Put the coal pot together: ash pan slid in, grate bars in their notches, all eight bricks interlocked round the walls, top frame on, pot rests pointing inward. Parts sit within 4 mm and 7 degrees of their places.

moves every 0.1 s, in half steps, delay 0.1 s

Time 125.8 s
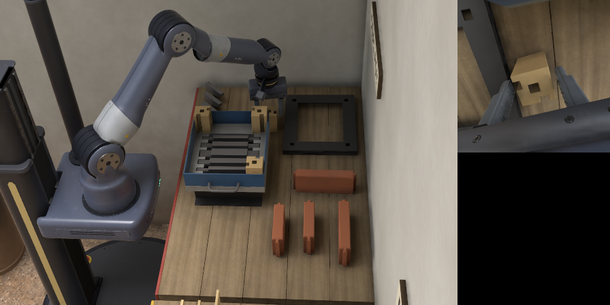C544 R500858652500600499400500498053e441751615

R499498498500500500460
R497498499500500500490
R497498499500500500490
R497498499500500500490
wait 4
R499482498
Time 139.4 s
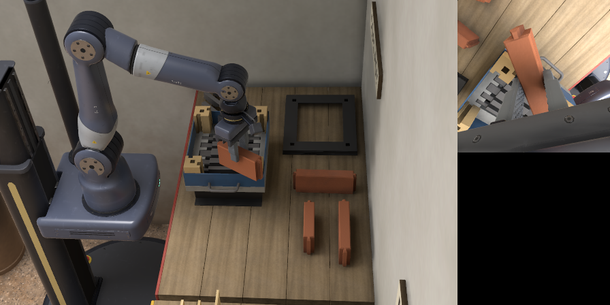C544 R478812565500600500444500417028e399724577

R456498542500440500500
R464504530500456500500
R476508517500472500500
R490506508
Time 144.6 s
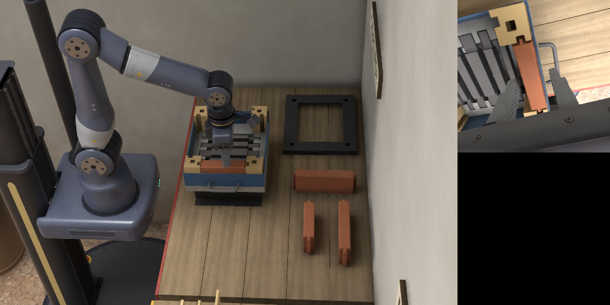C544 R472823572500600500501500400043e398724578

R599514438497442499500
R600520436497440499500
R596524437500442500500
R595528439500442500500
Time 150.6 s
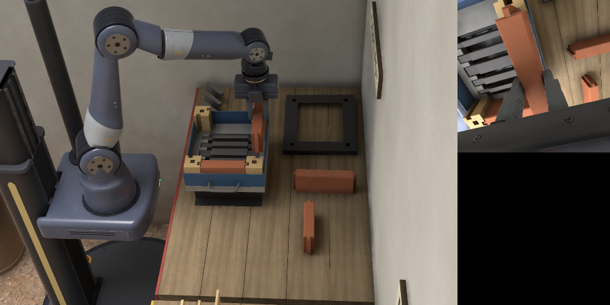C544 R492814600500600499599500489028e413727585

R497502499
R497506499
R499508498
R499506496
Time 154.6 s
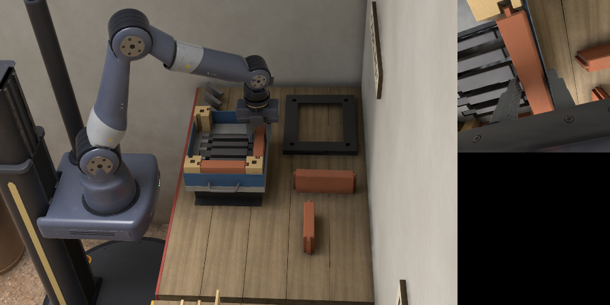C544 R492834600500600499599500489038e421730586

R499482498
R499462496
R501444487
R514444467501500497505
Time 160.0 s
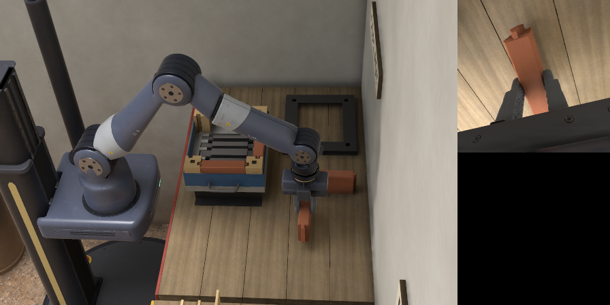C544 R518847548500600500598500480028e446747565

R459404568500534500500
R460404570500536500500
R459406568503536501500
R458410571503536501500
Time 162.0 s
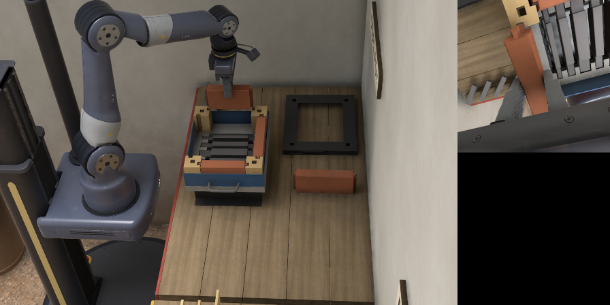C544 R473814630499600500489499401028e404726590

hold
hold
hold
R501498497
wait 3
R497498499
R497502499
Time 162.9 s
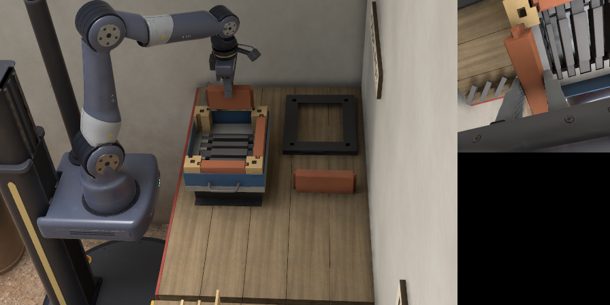C544 R473814629499600500489500401028e404726590

R497506499502500499500
R497508499
R497506499
R499508498
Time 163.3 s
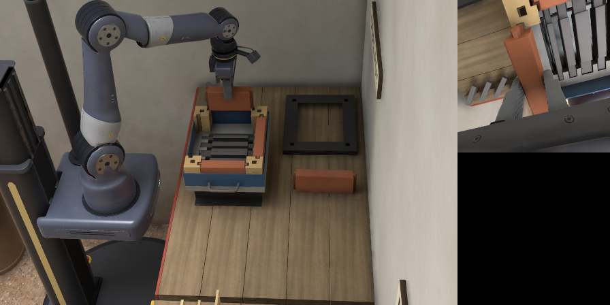C544 R473816630500600500489500401028e405726590

R499508498
R499508498
R499506498
R499506498
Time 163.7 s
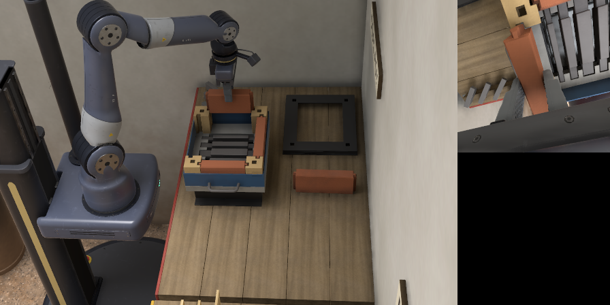C544 R473818630500600500489500401028e405726590

hold
hold
R499496498
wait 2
R497512499
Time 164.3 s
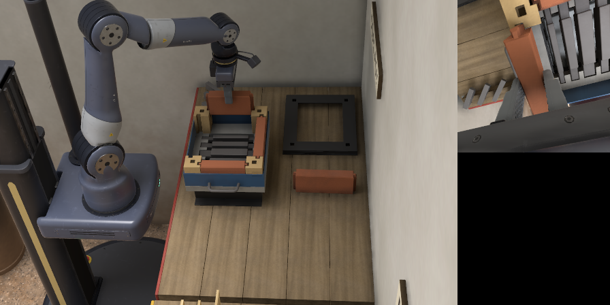C544 R473820630500600500489500401028e406726591

R497526499
R499538498
R499542498
R499542498
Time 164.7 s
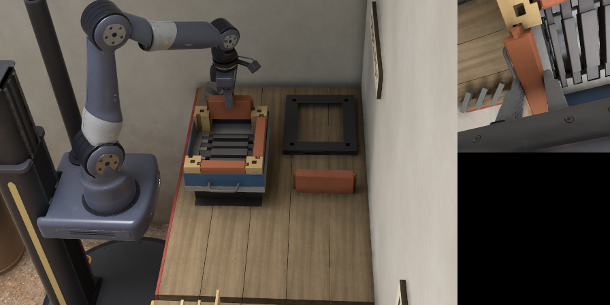C544 R473825630500600500489500401028e408727592

R499536498
R499524498
R497512497
R497504499
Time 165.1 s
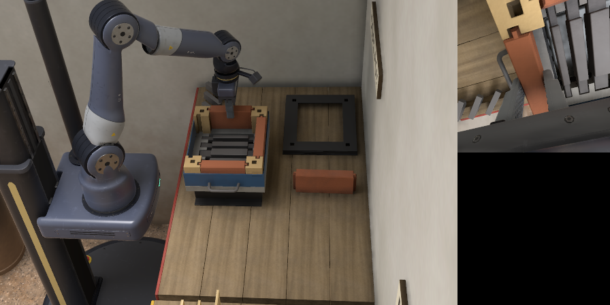C544 R473834630499600500489500401028e412728594

R499500498
hold
hold
R499496498
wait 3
R499500498500500500510
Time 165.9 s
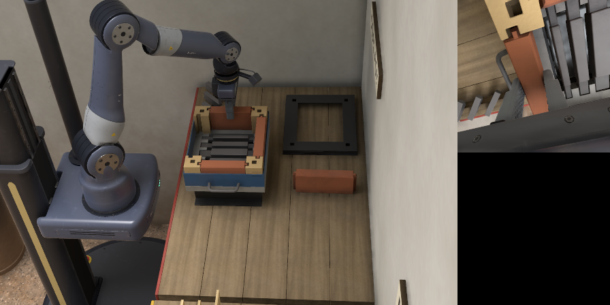C544 R473834630500600500489500401028e412728594

hold
hold
hold
R499492498
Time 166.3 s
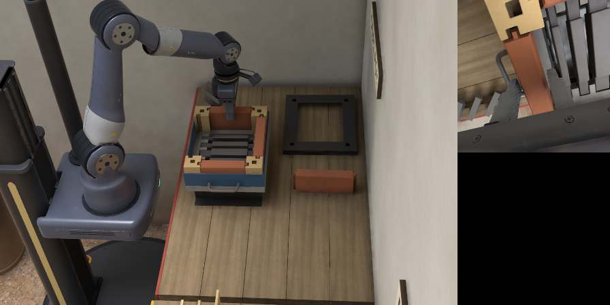C544 R473834630500600500489500401038e412728594

R497478499
R500462496
R509444490
R527444475500500500506
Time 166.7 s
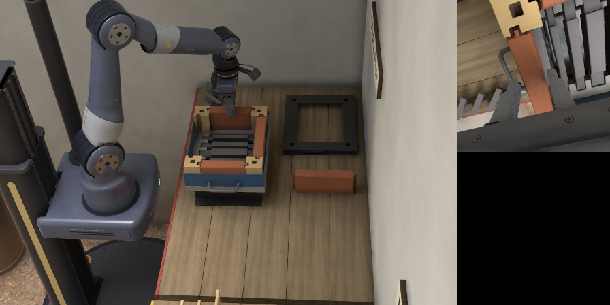C544 R473829629500600500489500401038e410727593

R555470452
R577496431500502500508
R591508422
R595514416
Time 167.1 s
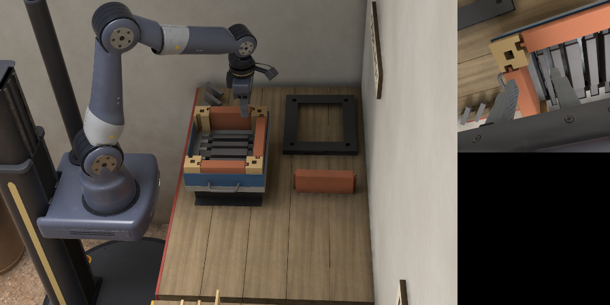C544 R486823618499600501488501401046e413728590

R594522419
R592532419499502498500
R589548423
R584558428
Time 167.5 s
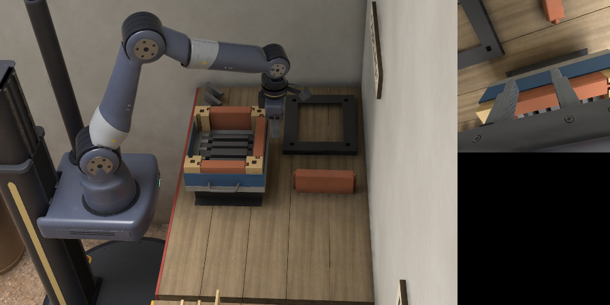C544 R506829600499600501487501401046e428734587

R581560432
R570552440499502498500
R547536459
R526520478
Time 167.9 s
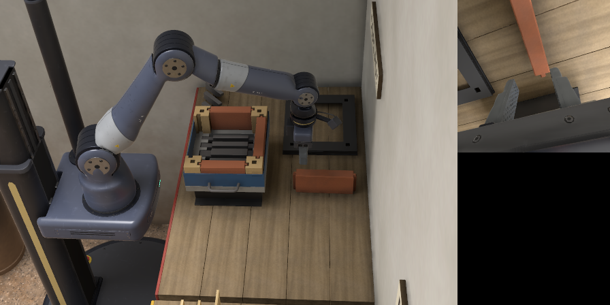C544 R523841586499600501487501401046e445745583

R509506490
R501500497
hold
hold
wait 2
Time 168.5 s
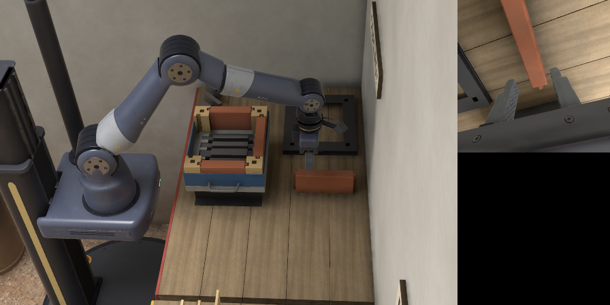C544 R525843585500600500487500401046e448748582

R496498501
hold
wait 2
R508506497
R520516497
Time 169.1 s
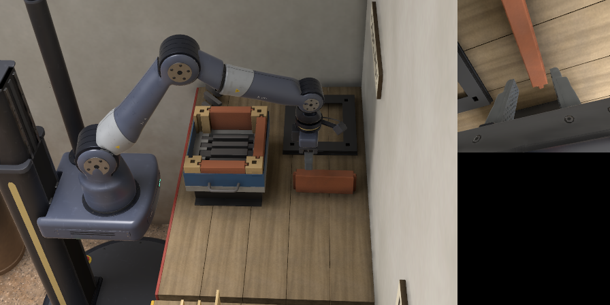C544 R525843585500600500487500401046e448748582

R535532496
R544542492
R538546492
R524544495
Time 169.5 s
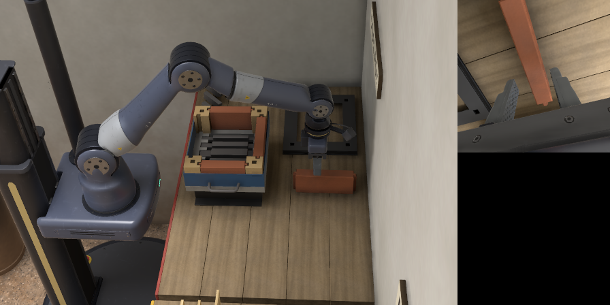C544 R532850584500600500487500401046e455755581

R510534498
R502524499
R497512499
hold
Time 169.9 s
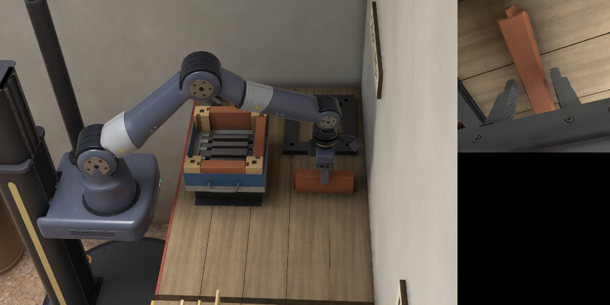C544 R535858584500600500487500401046e460760581

hold
R499498498500500500460
R497498499500500500460
R497498499500500500460
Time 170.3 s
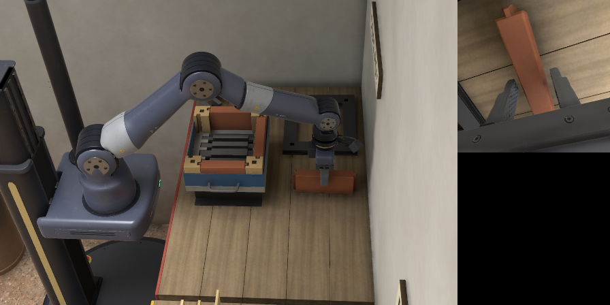C544 R535858583500600500487500401041e460761581

R498498501500500500464
hold
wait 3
R497482499
R494464500500502500500
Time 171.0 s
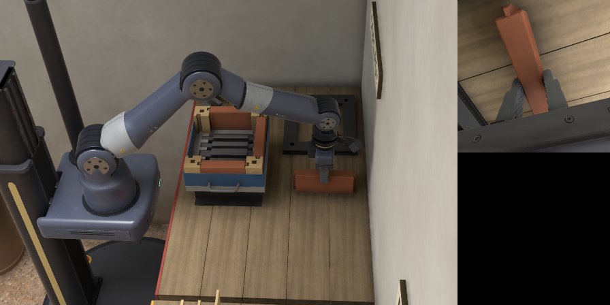C544 R535858583500600500487500401028e460761581

R484432502499508498500
R470406507499514498500
R459388509500520500500
R453384511500522500500
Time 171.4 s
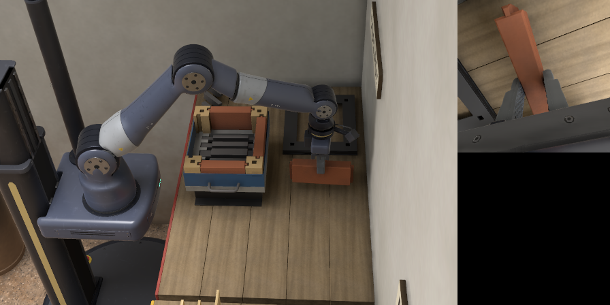C544 R532846584500600500481500402028e454753582

R450384510500524500500
R448386510500526500500
R443404513500528500500
R435426513502530499500
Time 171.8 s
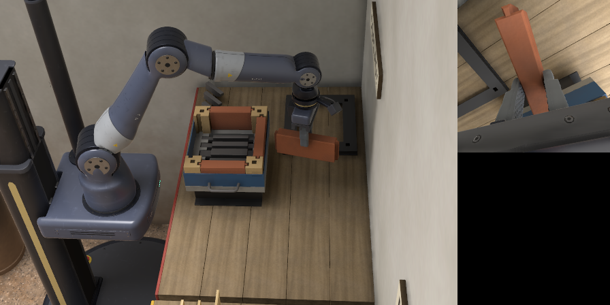C544 R522822587500600500464500407028e440741582

R415458518502542499500
R394480524500554500500
R382494526501558502500
R379496525501558502500
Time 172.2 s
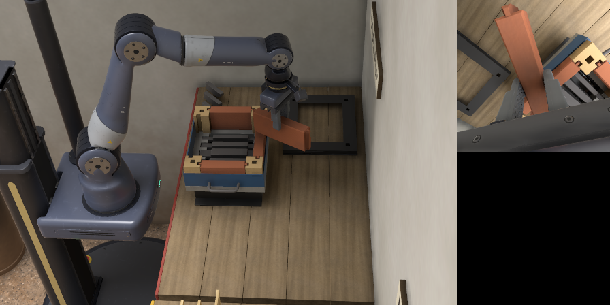C544 R504812591501600500436500423028e422731583

R379496525500558500500
R378496528500560500500
R380496527503560501500
R382496526503560501500
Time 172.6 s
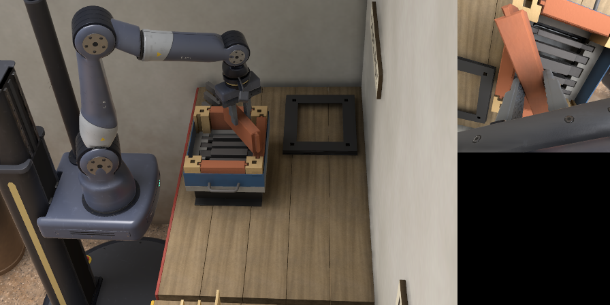C544 R478812598501600500409500458028e399724582

R386496525501558502500
R396498524501552502500
R425504517500536500500
R455508510500522500500
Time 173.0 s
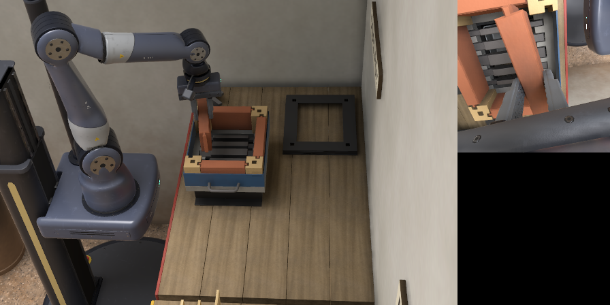C544 R453812603500600500400500500028e379723576

R482504504501510502500
R496498500
hold
hold
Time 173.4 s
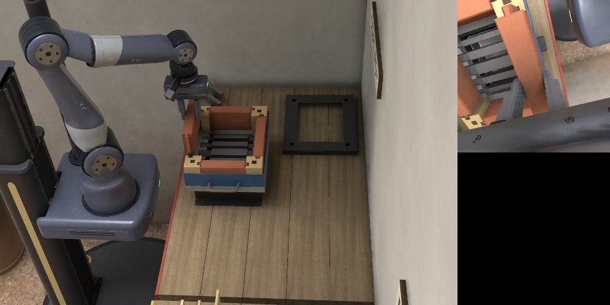C544 R447814605500600500401500510028e375724574

hold
hold
hold
R502498499
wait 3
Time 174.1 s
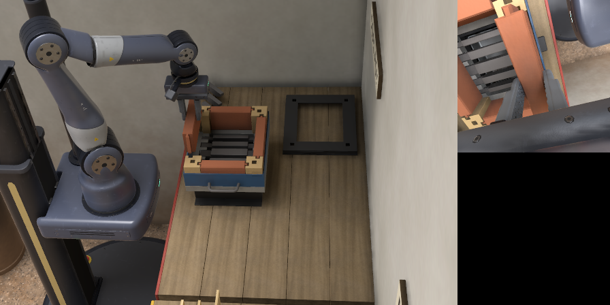C544 R447814605500600500401500510028e375724574

R499498498
R501502497500502500500
R501506497
R501508497
R499508498
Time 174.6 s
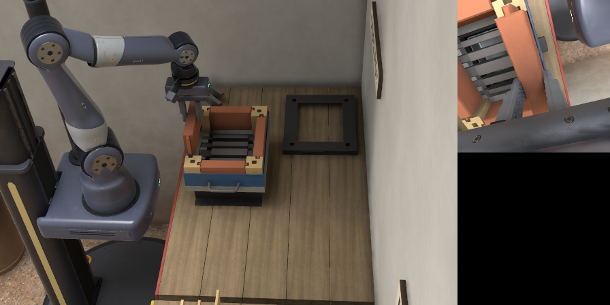C544 R448816605500600500401500511028e376724574

R499508498
R500508500
R500506500
R499506498
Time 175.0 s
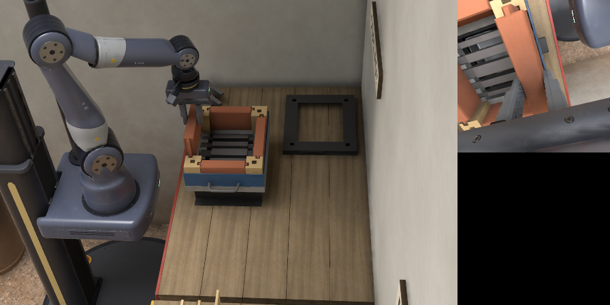C544 R448818605500600500401500511028e377724575

hold
hold
hold
R500510500
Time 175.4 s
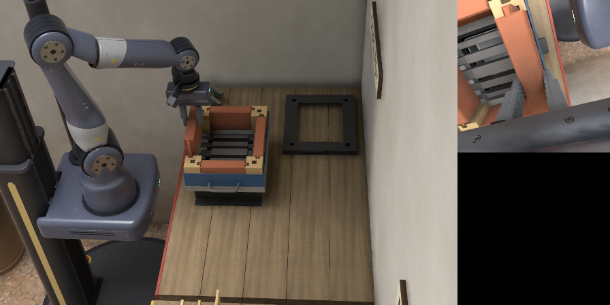C544 R448819605500600500401500511028e377723575

R500526500
R499538498
R499542498
R499540498
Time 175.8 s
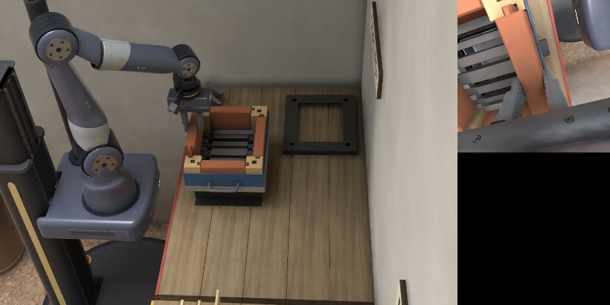C544 R448826605500600500401500511028e380723576

R500536500
R500524500
R499514498
hold
